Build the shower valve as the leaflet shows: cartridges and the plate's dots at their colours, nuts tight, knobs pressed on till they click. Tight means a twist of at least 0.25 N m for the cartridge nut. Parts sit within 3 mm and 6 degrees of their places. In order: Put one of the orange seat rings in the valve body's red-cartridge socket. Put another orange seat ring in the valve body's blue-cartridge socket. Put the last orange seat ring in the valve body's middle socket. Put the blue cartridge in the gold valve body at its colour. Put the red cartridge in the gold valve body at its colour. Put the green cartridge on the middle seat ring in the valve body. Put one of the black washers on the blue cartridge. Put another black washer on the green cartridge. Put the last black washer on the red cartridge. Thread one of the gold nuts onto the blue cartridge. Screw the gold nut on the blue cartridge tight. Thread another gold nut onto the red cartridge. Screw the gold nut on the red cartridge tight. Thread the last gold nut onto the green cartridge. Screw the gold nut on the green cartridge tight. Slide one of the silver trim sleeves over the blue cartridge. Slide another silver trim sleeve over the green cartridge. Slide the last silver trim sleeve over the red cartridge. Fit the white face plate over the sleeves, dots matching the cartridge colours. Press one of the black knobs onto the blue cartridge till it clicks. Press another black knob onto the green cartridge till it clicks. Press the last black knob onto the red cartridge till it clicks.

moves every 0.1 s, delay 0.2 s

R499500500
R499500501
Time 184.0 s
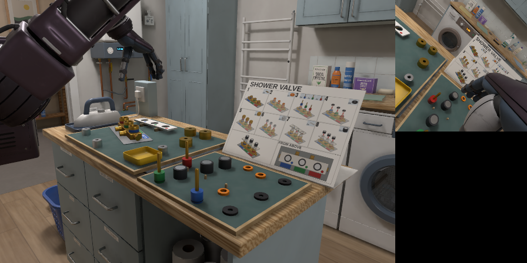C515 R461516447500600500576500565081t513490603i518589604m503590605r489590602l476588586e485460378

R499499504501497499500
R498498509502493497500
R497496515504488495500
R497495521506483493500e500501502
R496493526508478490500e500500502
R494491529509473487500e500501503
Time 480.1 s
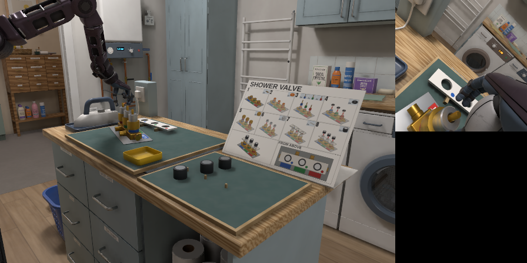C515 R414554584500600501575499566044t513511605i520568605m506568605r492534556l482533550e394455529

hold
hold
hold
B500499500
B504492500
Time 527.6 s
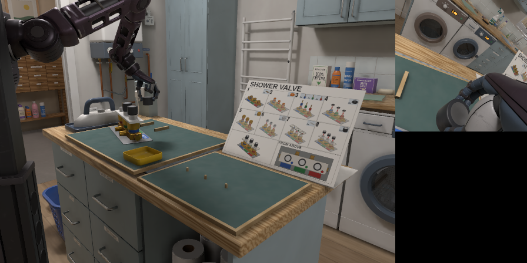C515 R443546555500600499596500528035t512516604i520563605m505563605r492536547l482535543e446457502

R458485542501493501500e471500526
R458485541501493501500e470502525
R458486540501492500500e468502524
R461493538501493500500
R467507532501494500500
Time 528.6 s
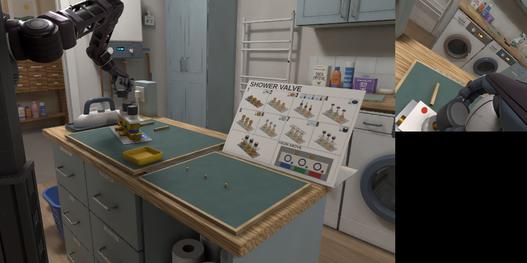C515 R414547584500600500590500543035t512516604i520563605m506563605r492536547l482535543e422465525

hold
Ri499490498
hold
hold
R500499498
R500499497
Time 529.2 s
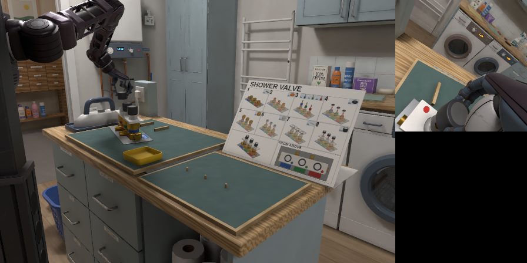C515 R414547584500600500590500543035t513515604i520563605m505563605r492536547l482535543e422465525

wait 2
R500499499
hold
R500500499
R500505499500499500500
R500510498t500517497
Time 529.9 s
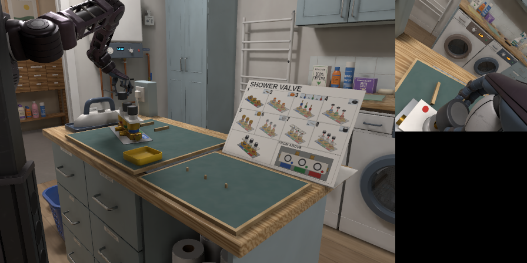C515 R415547584500600500590500543035t513515604i520563605m505563605r492536547l482535543e422465525

R500513498
R500512498
R499511499500500500500
R499511499
R499509499
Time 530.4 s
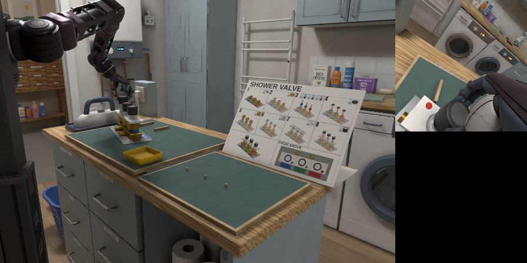C515 R415553583500600500590500544035t512515604i520563605m505563605r492536547l482535543e421468526

R500506499
R500504499
R500504499
Rt502521495i498489498m501492498
R500503499t503524494i498488498m500490498
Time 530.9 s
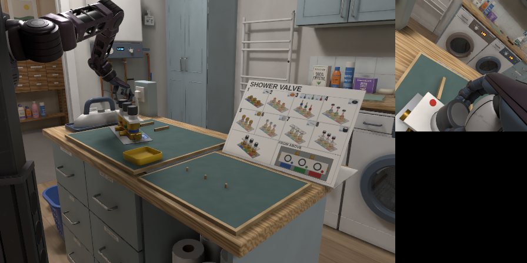C515 R415556584500600500590500544035t512515604i520563605m505562605r492536547l482535543e421470527

Rt503526493i498487497m500489497
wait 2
R500501499
R500500499
R500498499
R500497499
R500497499
Rt503524494i499489498m500491498
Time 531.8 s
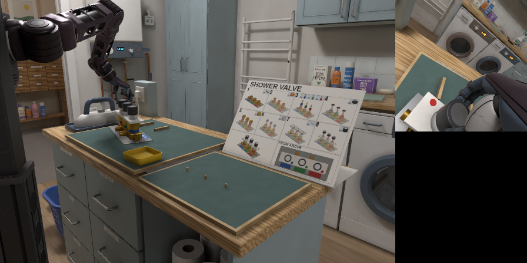C515 R415556584500600500590500544035t512515604i520562605m505562605r492536547l482535543e421470527

Rt503526492i499487497m500490497
hold
Rt503526493
Rt501514498i499494499m500495499
Rt500500501i499500500m500500501
Rt500498500i500502500m500502500
Rt500497500i500504500m500504500
Rt500492499i500510500m500510499r500500501l500500501
Ri500507500m500508499r500497503l500500503
Rt501496500m500505500r500498505l500498504
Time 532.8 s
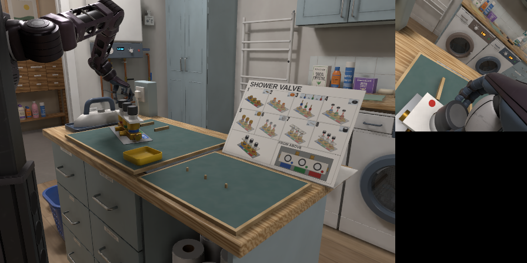C515 R415556584500600500590500544044t512510605i520567605m505567606r492536547l482535543e421470527

Rm500501500r500499503l501497504
R499495499t500501500r500500502l501498504
R499486499t500501500r500501503
R500474496t500492500i500509500m500509500
R501464490r500501503l500500501
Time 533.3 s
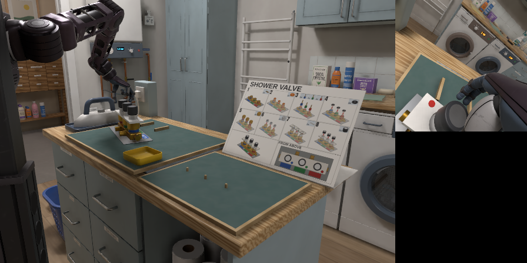C515 R415554584500600500590500544053t513506605i520571605m505572605r492534552l482532549e421468526

R505464478r500500502
R509472464
R511481455i500501500e532483472
R511486453e530486472
R509490460e519484476
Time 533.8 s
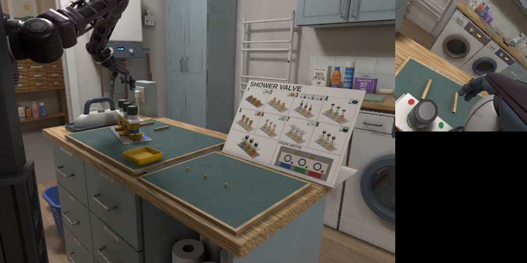C515 R418539571500600501590500544070t513498605i520580605m505581605r492534555l482532550e431457516

R507493470e510485481
R504496482e505491489
R501498491
hold
hold
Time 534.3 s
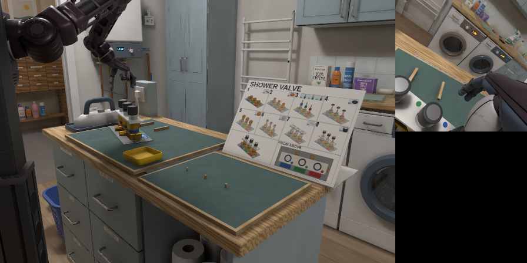C515 R421536558500600500590500544070t513498605i520581605m505581605r492534555l482532550e437452508

hold
hold
hold
hold
hold
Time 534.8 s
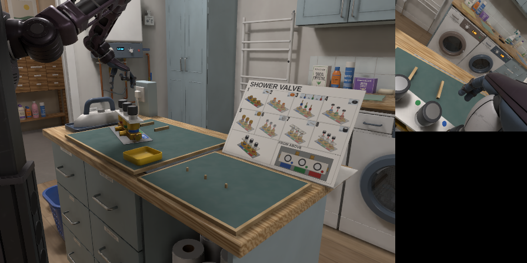C515 R421536559500600500590500544070t513498605i520581605m505581605r492534555l482532550e437452508

hold
hold
hold
hold
hold
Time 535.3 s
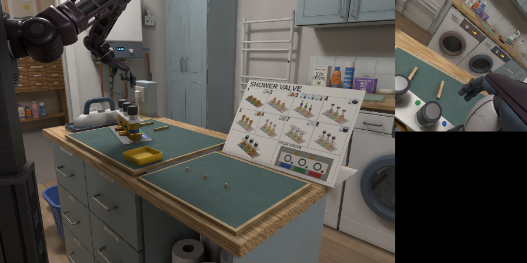C515 R421536559500600500590500544070t513498605i520581605m505581605r492534555l482532550e437452508

done
